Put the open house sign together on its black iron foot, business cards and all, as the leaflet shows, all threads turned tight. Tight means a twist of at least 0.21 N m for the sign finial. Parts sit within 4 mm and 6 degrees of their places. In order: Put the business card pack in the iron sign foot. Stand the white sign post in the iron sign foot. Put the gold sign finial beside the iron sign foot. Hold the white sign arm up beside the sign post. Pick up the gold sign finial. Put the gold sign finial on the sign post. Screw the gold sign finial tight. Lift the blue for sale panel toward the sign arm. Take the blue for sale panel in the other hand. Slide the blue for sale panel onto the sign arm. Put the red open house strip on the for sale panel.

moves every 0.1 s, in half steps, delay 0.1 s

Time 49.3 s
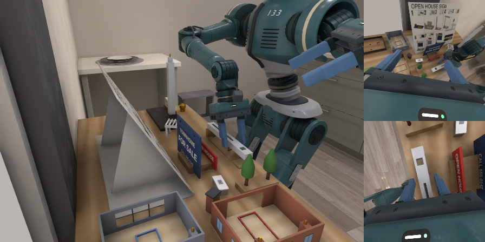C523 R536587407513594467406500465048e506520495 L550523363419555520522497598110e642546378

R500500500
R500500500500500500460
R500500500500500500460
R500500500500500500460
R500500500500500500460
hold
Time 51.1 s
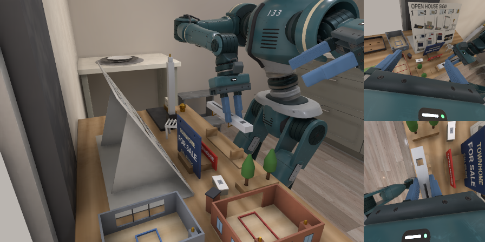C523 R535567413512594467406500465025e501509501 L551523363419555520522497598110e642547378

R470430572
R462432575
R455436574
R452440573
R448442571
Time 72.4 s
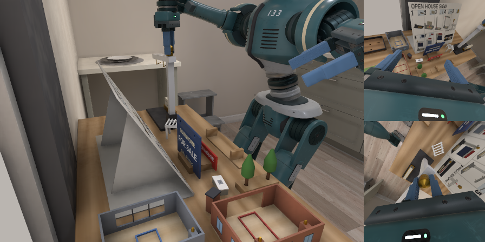C523 R488528465501600498460498409026e493485540 L550523363419555520522497598110e642547378

R502500501503602499500
R502500501501602498500
R500500500502602496500e508480501
R500500500502602496500
R500500500503602499500
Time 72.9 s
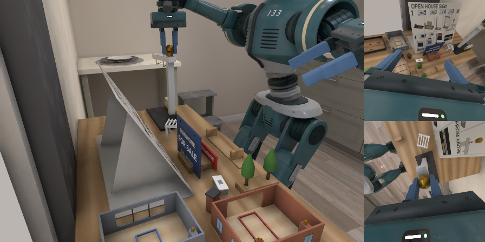C523 R488528465501600498401500483026e495480540 L550523363419555520522497598110e642547378

R500500500503602499500
R500500500501602498500
R500500500501602498500e511476500
R500500500503602499500
R500500500503604499500
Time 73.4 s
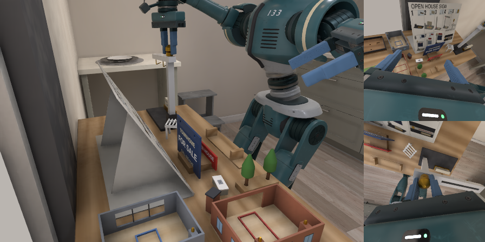C523 R488528465501600498431502572026e497474540 L550523363419555520522497598110e642546378

R499500502503604499500
R499500502503602499500
R500500500503602499500e518472495
R500500500504602500500
R499500502504602500500
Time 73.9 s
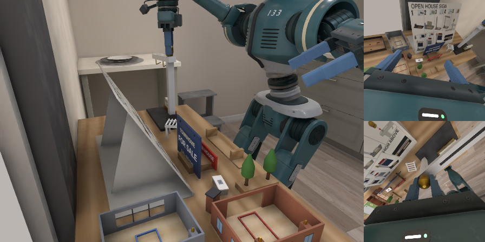C523 R488528465501600497523503597026e501468540 L550523363419555520522497598110e642547378

R499500502503602499500
R499500502502602496500
R500500500502602496500
R502498501503602499500
R502498501503594499500
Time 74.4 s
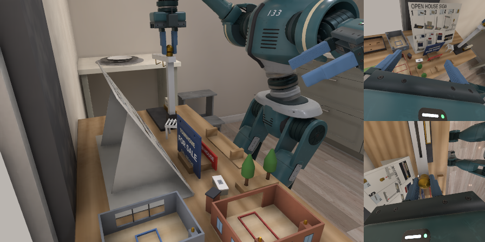C523 R488528465501600497594500535026e505462538 L550523363419555520522497598110e642547378

R500498500501558498500
R500498500501520498500
hold
hold
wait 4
R502498501500454500512e494506504
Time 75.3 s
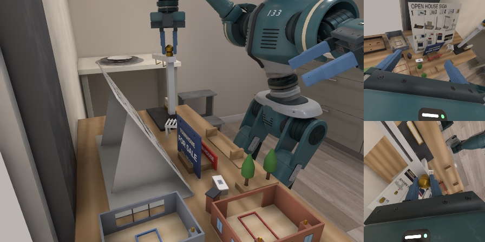C523 R488528465500600498600500500026e508458536 L550523363419555520522497598110e642547378

R502498501497408501500
R500498500497392501500
R500500500499392502500
R500502500499392502500
R500502500499390502500
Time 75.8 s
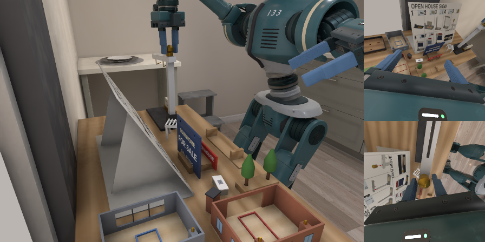C523 R488527465500600498565501576038e504463539 L550523363419555520522497598110e642546378

R500500500499392502500
R500500500497392501500e488520503
R500500500497392501500
R500500500499392502500
R500500500499392502500
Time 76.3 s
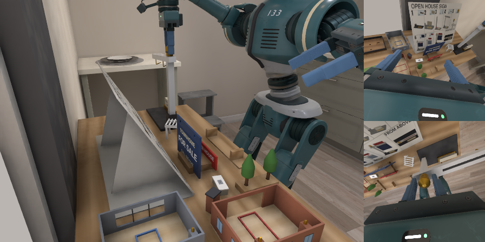C523 R488527465501600498466502594038e499470540 L551523363419555520522497598110e642547378

R500500500497392501500
R500500500497392501500
R500500500499392502500e492516499
R500500500499392502500
R500500500499390502500
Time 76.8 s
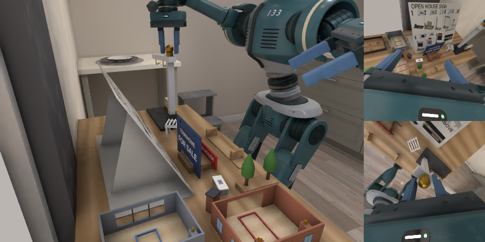C523 R488527465501600498402501519038e496477540 L550523363419555520522497598110e642546378

R500502500497390501500
R500500500498392499500
R500500500499392502500e496512498
R501500498499392502500
R500500500499392502500
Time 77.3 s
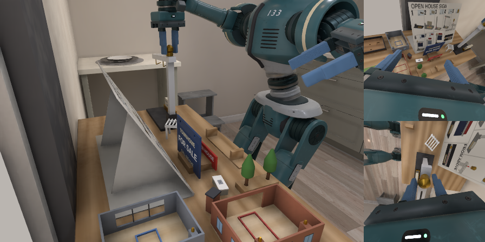C523 R488528465501600498435499424038e494482540 L550523363419555520522497598110e642547378

R500500500497392501500
R500500500497392501500
R500500500499392502500e497510497
R500500500499392502500
R500500500499390502500
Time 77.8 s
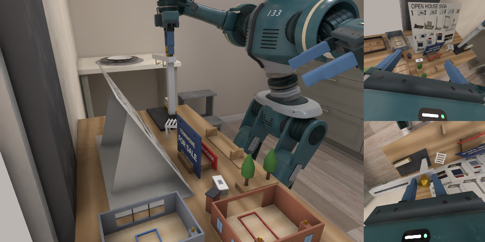C523 R488527465500600498532498405038e492487540 L550523363419555520522497598110e642547378

R500500500499390502500
R500500500500408500462
R500500500500484500500
R500502500500566500500e503486503
R500500500501602498500
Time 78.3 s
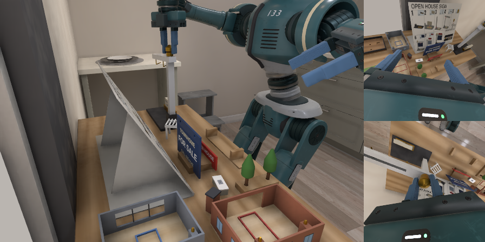C523 R488527465500600498577498437027e491490539 L550523363419555520522497598110e642547378

R500500500501608498500
R500500500503608499500
R500500500503610499500
R499500502503610499500e506480501
R499500502503608499500
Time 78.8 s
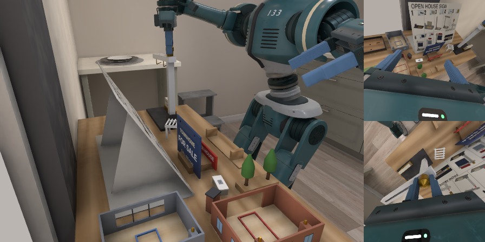C523 R488527465501600498485498401026e492486540 L550523363419555520522497598110e642546378

R499500502503610499500
R500500500503608499500
R502500501502608496500
R502500501502610496500e508478501
R500500500503608499500
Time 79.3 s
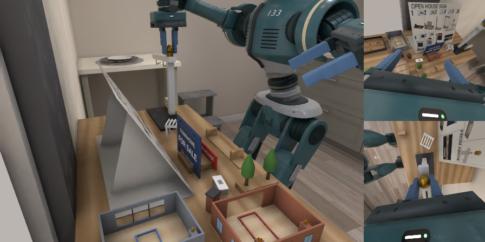C523 R488527465501600498407500464026e494482540 L550523363419555520522497598110e642547378

R500500500503608499500
R500500500501608498500
R500500500501610498500
R500500500503610499500e513474499
R500500500503608499500
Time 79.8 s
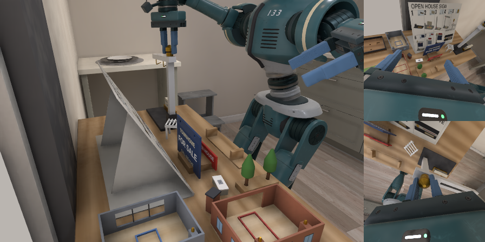C523 R488528465501600498422502563026e496476541 L550523363419555520522497598110e642546378

R500500500503608499500
R499500502503608499500
R499500502504606500500
R499500502504610500500e519470491
R500500500503610499500
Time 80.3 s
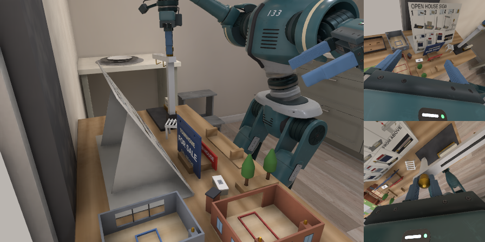C523 R488528465501600497514502599026e500470540 L550523363419555520522497598110e642547378

R500500500503608497500
R500500500503608497500
R499500502503608499500
R502500501503608499500
R502500501503600499500e524470487
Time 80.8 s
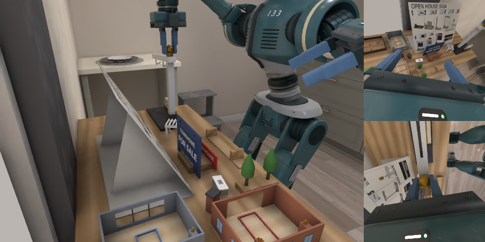C523 R488528465500600498593501537026e505462538 L550523363419555520522497598110e642547378

R500500500501562498500
hold
hold
R500498500500500500500
hold
R500498500500492500512
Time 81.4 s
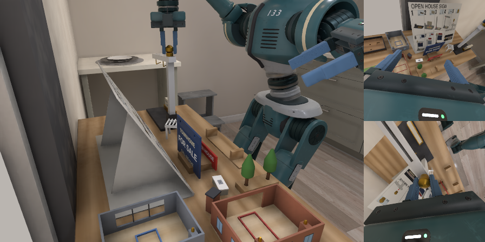C523 R488528465500600498600500500026e508458536 L550523363419555520522497598110e642547378

R500500500500454500500
R500500500498412499500
R500500500497394501500
R499500502497392501500
R500500500499392502500
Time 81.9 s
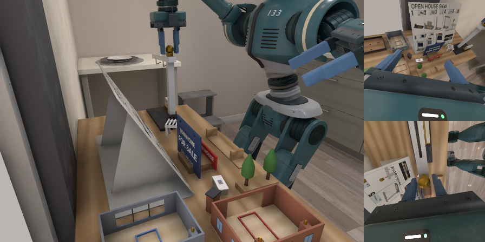C523 R488527465501600498585500553038e504463538 L550523363419555520522497598110e642547378

R500500500499392502500
R500500500497392501500e487520505
R500500500497392501500
R500502500497392501500
R500502500497392501500
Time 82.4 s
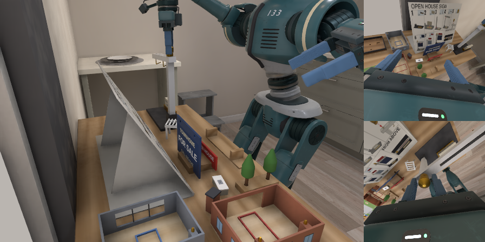C523 R488527465501600498497502600038e500470540 L550523363419555520522497598110e642546378

R500500500499390502500
R500500500499392502500
R500500500497392501500e493516501
R500500500497392501500
R500500500497392501500
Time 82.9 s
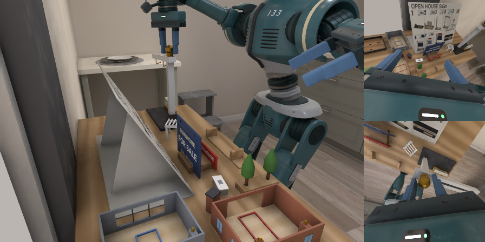C523 R488528465501600498412502548038e496476540 L550523363419555520522497598110e642547378

R500500500497390501500
R500500500499392502500
R500500500499392502500e495514498
R500500500497392501500
R500500500497392501500
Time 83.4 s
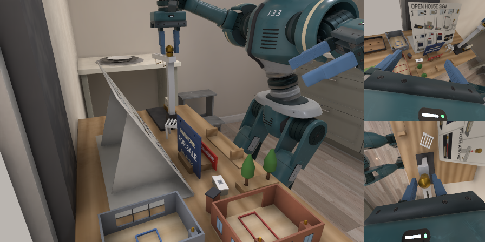C523 R488527465501600498414500448038e494482540 L550523363419555520522497598110e642547378

R500500500499392502500
R501500498499392502500
R500500500499392502500e496510498
R500502500497392501500
R500500500497392501500
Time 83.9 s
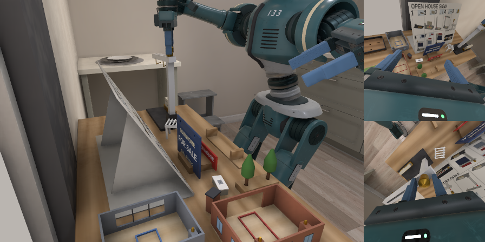C523 R488527465500600498502498400038e492486540 L550523363419555520522497598110e642547378

R500500500499390502500
R500500500499392502500
R500500500499406502462
R500500500500484500500e501496498
R500500500503566499500
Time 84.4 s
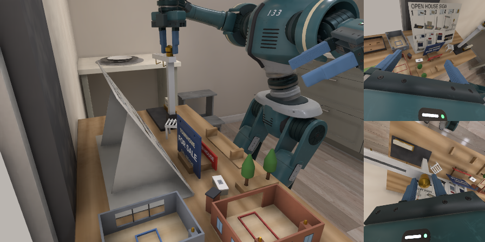C523 R488527465501600498585498447033e491491539 L550523363419555520522497598110e642546378

R500500500503602499500
R500500500503610499500
R499500502503610499500
R499500502503608499500e506480505
R499500502503608499500
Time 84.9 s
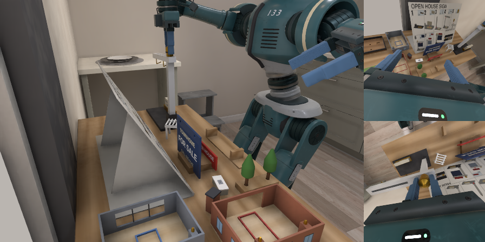C523 R488528465501600498516498401026e492487539 L550523363419555520522497598110e642546378

R500500500503610499500
R500500500503610499500
R500500500503608499500
R502500501503608499500e508478501
R502498501503608499500
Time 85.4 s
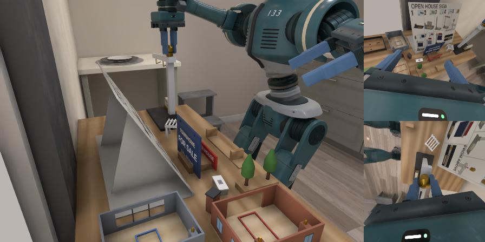C523 R488528465501600498422499437026e493483540 L550523363419555520522497598110e642547378

R500498500501608498500
R500498500501608498500
R500498500501610498500e511476500
R500498500503610499500
R500498500503608499500
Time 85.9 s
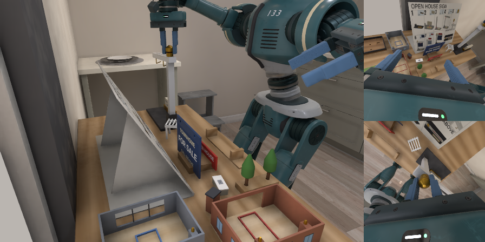C523 R488528465501600498406501535026e496477540 L550523363419555520522497598110e642547378

R500498500503608499500
R499498502503608499500
R499498502503608499500e514472498
R500498500503610499500
R500498500503610499500
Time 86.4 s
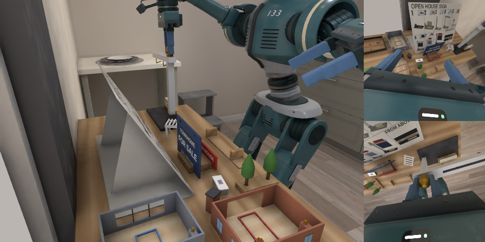C523 R488528465501600497483503598026e499471540 L550523363419555520522497598110e642547378

R500498500503608499500
R501498503504608500500
R501498503503608497500
R502498501503608497500e523470488
R500500500503610497500
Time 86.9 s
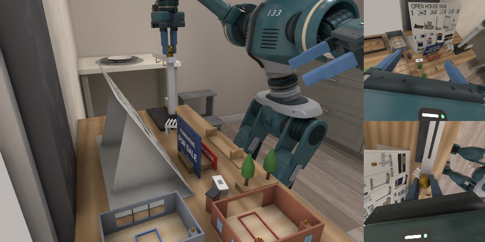C523 R488528465500600498577501564026e503464539 L550523363419555520522497598110e642547378

R500498500503600499500
R500498500501562498500
R500498500500520500500
hold
R500498500500500500500
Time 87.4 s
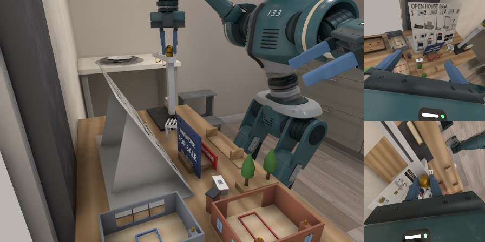C523 R488528465501600498600499500026e507459537 L550523363419555520522497598110e642547378

R500498500500492500512
R500498500499454502500
R500500500497412501500
R502502501498396499500
R500500500499394502500
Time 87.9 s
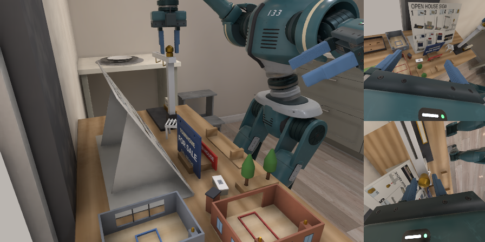C523 R488527465500600498594500535038e505462538 L551523363419555520522497598110e642546378

R500500500499390502500
R500502500497390501500
R500500500497392501500e487520505
R500500500499392502500
R500500500499392502500
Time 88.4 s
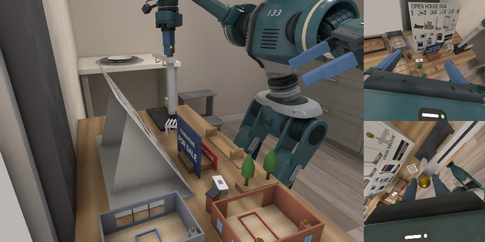C523 R488528465501600498518502598038e500469540 L550523363419555520522497598110e642547378

R500500500497392501500
R500500500497392501500
R500500500499392502500
R500500500499392502500e492516499
R500500500497392501500
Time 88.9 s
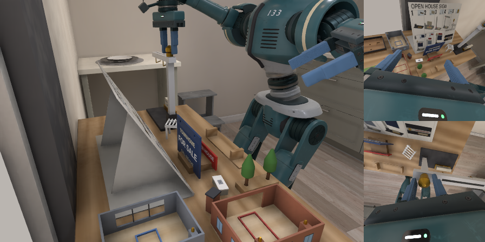C523 R488527465501600498424502565038e496476540 L550523363419555520522497598110e642547378

R500500500497392501500
R500502500499392502500
R500500500499392502500
R500500500499392502500e496514500
R500500500497392501500
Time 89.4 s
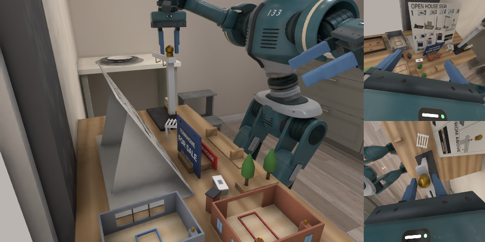C523 R488527465500600498406500467038e494481540 L550523363419555520522497598110e642546378

R500500500498392499500
R500500500500390500500
R501502498499392502500e496512494
R500500500497392501500
R502500501497392501500
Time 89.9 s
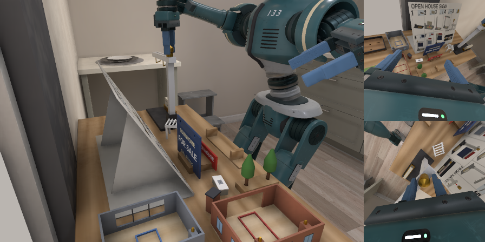C523 R488527465501600498481499402038e493486539 L550523363419555520522497598110e642547378

R500500500499392502500
R500500500499390502500
R500500500497390501500e498508499
R500500500497406501462
R500500500500482500500
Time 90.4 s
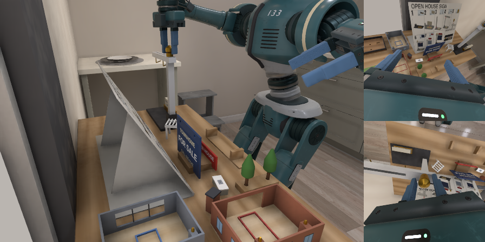C523 R488527465501600498575498434038e491490539 L550523363419555520522497598110e642547378

R500500500503562499500
R500500500503596499500
R500500500502604501500
R499500502502604501500
R499500502503604499500e505480502
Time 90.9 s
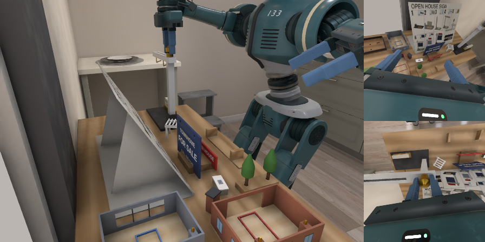C523 R488527465501600498540498408026e492488539 L550523363419555520522497598110e642547378

R499500502503604497500
R500500500503604499500
R500500500503602499500
R500500500503604499500
R500500500503604499500
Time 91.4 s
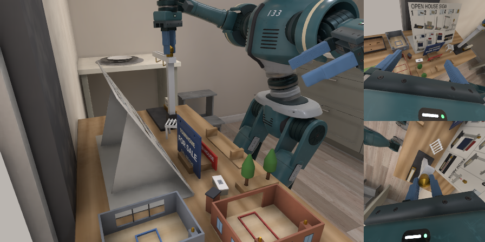C523 R488527465501600498445499416026e493484540 L550523363419555520522497598110e642547378

R502500501501604498500e508478501
R502500501501602498500
R500500500501604498500
R500500500503602497500
R500500500503602497500
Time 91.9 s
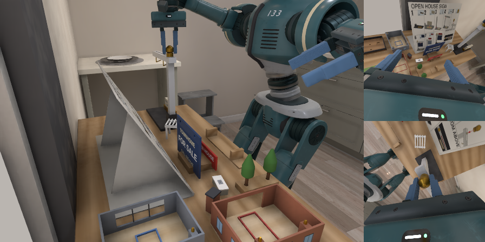C523 R488527465500600498400500501026e495479540 L550523363419555520522497598110e642547378

R500500500501604498500e510476502
R499500502500604500500
R497500501502604501500
R497500501503604499500
R497500501503604499500
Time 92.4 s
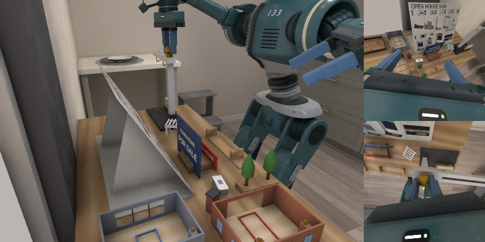C523 R488527465501600498445502583027e497474540 L551523363419555520522497598110e642547378

R499500502503598499500
R499500502503562499500
R497500501500522500500
hold
hold
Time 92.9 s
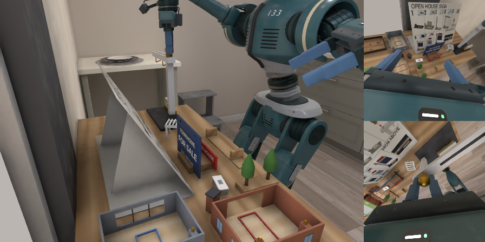C523 R488527465501600498508502600027e499470540 L551523363419555520522497598110e642547378

R499500502500540500500e508486497
R499500502502578501500
R499500502503590499500
R500500500501592498500
R499500502501594498500
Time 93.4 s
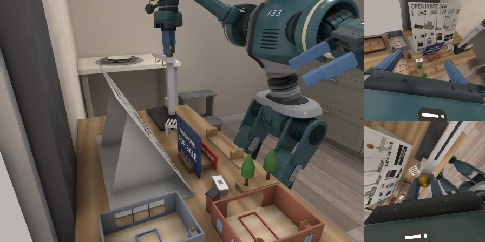C523 R488527465501600498551502586027e501467539 L551523363419555520522497598110e642547378

R502500501503586499500
R502500501503554499500
hold
hold
hold
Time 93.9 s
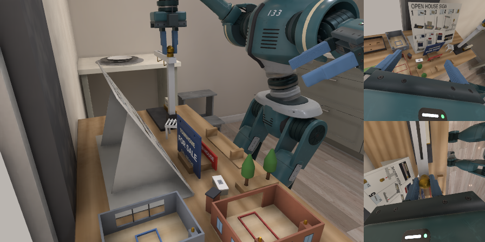C523 R488528465501600498590500543027e504463538 L551523363419555520522497598110e642547378

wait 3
R499502502
hold
hold
R500502500500460500512
R500502500497418501500e489516504
R498502499497402501500
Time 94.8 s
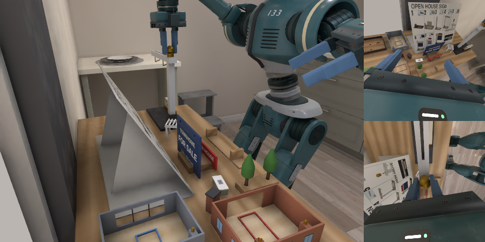C523 R488528465501600498579500561032e503464539 L551523363419555520522497598110e642547378

R500498500499400502500
R500498500499400502500
R500500500497402501500
R500502500497402501500
R500500500499400502500
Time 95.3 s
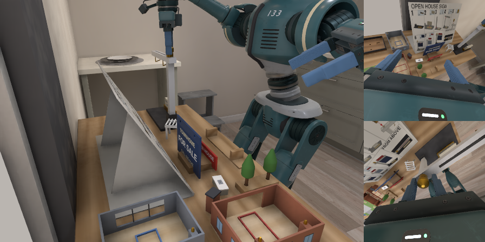C523 R488528465501600498496502600038e499471540 L550523363419555520522497598110e642547378

R500500500499402502500e491516500
R500500500497402501500
R500500500497402501500
R500500500499400502500
R500500500499400502500
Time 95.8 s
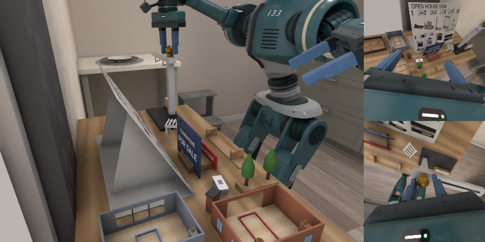C523 R488528465501600498416502554038e496476541 L550523363419555520522497598110e642547378

R501500498497402501500e494514499
R500502500498402499500
R500500500499400502500
R500500500499400502500
R500500500499402502500
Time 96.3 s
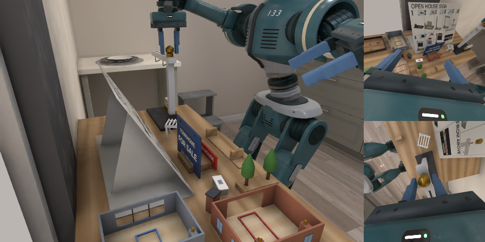C523 R488528465500600498407500463038e494481540 L550523363419555520522497598110e642547378

R500500500497400501500e496512500
R500500500498414499462
R500500500500480500500
R500502500502548501500
R500500500503578499500
